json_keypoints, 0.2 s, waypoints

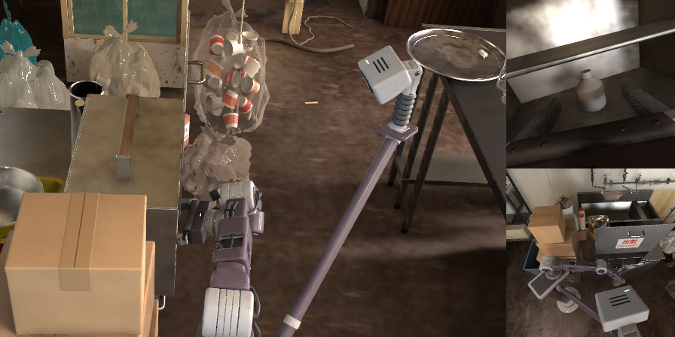R 591 -253 51, 82 55 -17, 56 -83 0, 110. Camera -410 645 1300, 48 -62 -62, -73 -67 10
{"arm": {"points": [492.7, -318.3, 71.5, 554.8, -198.6, 50.4, 627.1, -306.6, 51.0]}}

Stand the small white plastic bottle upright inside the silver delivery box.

{"arm": {"points": [454.3, -345.5, 76.3, 516.0, -225.5, 55.5, 588.7, -333.2, 55.8]}}
